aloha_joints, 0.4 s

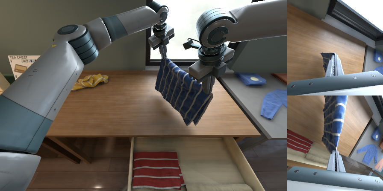R joints 125 41 -107 129 104 -101 58, 474 -271 1125, 14 -39 -91, 38 -83 41, 2. L joints 100 1 -86 60 86 -74 -92, 787 -129 1124, 37 -27 -89, 38 -83 41, 3. Torso joints 704. Base. Head 0 45. Camera 138 -2 1431, 70 0 -71, 0 -100 0
[1.753, 0.014, -1.493, 1.042, 1.493, -1.295, -1.605, 0.02, 2.186, 0.711, -1.867, 2.256, 1.808, -1.766, 1.017, 0.02, 0.704, 0.000, 0.000, 0.000, 0.001, 0.787]

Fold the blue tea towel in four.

[1.720, -0.113, -1.449, 0.904, 1.529, -1.227, -1.851, 0.00, 2.242, 0.665, -1.950, 2.298, 1.921, -1.751, 1.291, 0.00, 0.705, 0.000, 0.000, 0.000, 0.001, 0.784]
